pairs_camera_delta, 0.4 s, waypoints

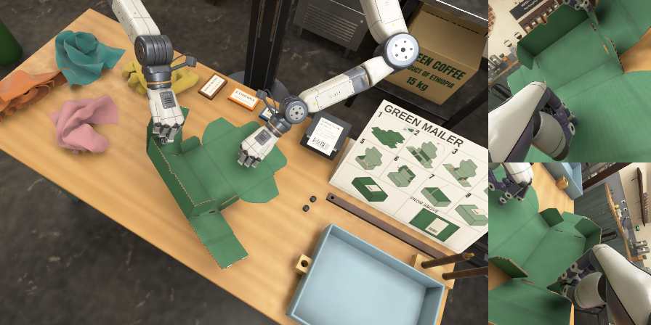R -212 -73 842, -36 62 70, 57 74 -36, 0, tips 15 39 124, 26 49 125, 2 52 124, -10 43 56, -22 42 51. L -6 -10 970, -36 54 76, 64 -45 62, 0, tips 21 -44 80, 17 -48 125, 6 -43 74, -10 -41 66, -22 -39 60. Base. Camera 884, 7 -43 -90

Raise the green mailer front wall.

R: position x=+17 y=-4 z=+16 rotation rx=-9.3 ry=-12.8 rz=+5.0 thumb thumb_x=+5 thumb_y=+32 thumb_z=-16 index index_x=-7 index_y=-15 index_z=-8 middle middle_x=+3 middle_y=-14 middle_z=-8 ring ring_x=+0 ring_y=+0 ring_z=+0 little little_x=+0 little_y=+0 little_z=+0 | L: position x=+1 y=+4 z=+8 rotation rx=+0.5 ry=+0.5 rz=-0.4 thumb thumb_x=+0 thumb_y=+0 thumb_z=+0 index index_x=+0 index_y=-1 index_z=+0 middle middle_x=+0 middle_y=+0 middle_z=+0 ring ring_x=+0 ring_y=+0 ring_z=+0 little little_x=+0 little_y=+0 little_z=+0 | base forward=+0 left=+0 turn_left=+0.0
